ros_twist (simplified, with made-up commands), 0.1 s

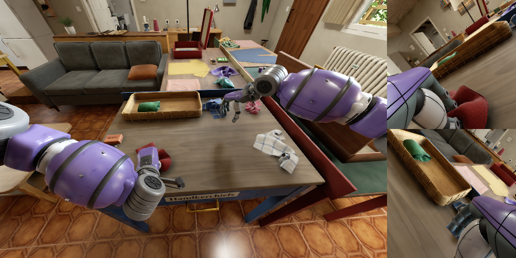R 610 -200 908, 0 0 -100, 91 42 0, 52, tips 15 13 124, 21 80 125, 4 81 125, -13 81 121. L 455 116 825, 37 9 -93, -90 -22 -38, 6, tips 15 -32 126, 22 -52 126, 4 -54 125, -13 -48 122. Base. Head -5 45. Camera 181 -7 1267, 70 -6 -71, -9 -100 0

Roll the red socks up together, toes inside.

right_twist: {linear: {x: 0.000, y: 0.000, z: 0.000}, angular: {x: 0.00, y: 0.00, z: 0.00}}
right_gripper: {position: 0.053}
right_thumb: {thumb_x: 0.000, thumb_y: 0.000, thumb_z: 0.000}
right_index: {index_x: 0.000, index_y: 0.000, index_z: 0.000}
right_middle: {middle_x: 0.000, middle_y: 0.000, middle_z: 0.000}
right_ring: {ring_x: 0.000, ring_y: 0.000, ring_z: 0.000}
left_twist: {linear: {x: 0.001, y: 0.002, z: 0.009}, angular: {x: -0.07, y: 0.14, z: 0.08}}
left_gripper: {position: 0.000}
left_thumb: {thumb_x: 0.000, thumb_y: 0.000, thumb_z: 0.000}
left_index: {index_x: 0.000, index_y: 0.000, index_z: 0.000}
left_middle: {middle_x: 0.000, middle_y: 0.000, middle_z: 0.000}
left_ring: {ring_x: 0.000, ring_y: 0.000, ring_z: 0.000}
cmd_vel: {linear: {x: 0.000, y: 0.000}, angular: {z: 0.00}}
head: {pan: 0.00, tilt: 0.00}
